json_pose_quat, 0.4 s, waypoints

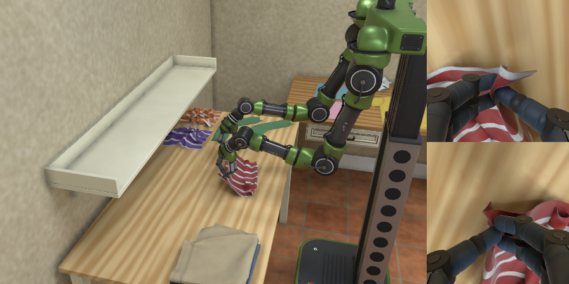R 645 -50 118, 9 0 -100, -85 -53 -8, 0, tips 0 -5 141, 12 5 143, -12 5 144. L 597 160 104, 9 0 -100, 94 -33 9, 0, tips 0 5 142, 12 -7 144, -12 -7 144. Base. Camera 201 1634 1182, 25 -82 -51, -96 -28 -2
{"right": {"position": [0.645, -0.050, 0.118], "rotation": [0.023, -0.873, 0.486, -0.040], "gripper": 0.000, "thumb": [0.000, -0.005, 0.141], "index": [0.012, 0.005, 0.143], "middle": [-0.012, 0.005, 0.144]}, "left": {"position": [0.597, 0.160, 0.104], "rotation": [0.026, 0.815, 0.577, 0.040], "gripper": 0.000, "thumb": [0.000, 0.005, 0.142], "index": [0.012, -0.007, 0.144], "middle": [-0.012, -0.007, 0.144]}, "base": [0.000, 0.000, 0.000]}

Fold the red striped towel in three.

{"right": {"position": [0.644, -0.053, 0.171], "rotation": [0.037, -0.868, 0.491, -0.065], "thumb": [0.000, 0.010, 0.133], "index": [0.012, -0.006, 0.138], "middle": [-0.012, -0.007, 0.138]}, "left": {"position": [0.602, 0.158, 0.156], "rotation": [0.040, 0.826, 0.559, 0.063], "thumb": [0.000, -0.010, 0.133], "index": [0.012, 0.006, 0.138], "middle": [-0.012, 0.007, 0.138]}}
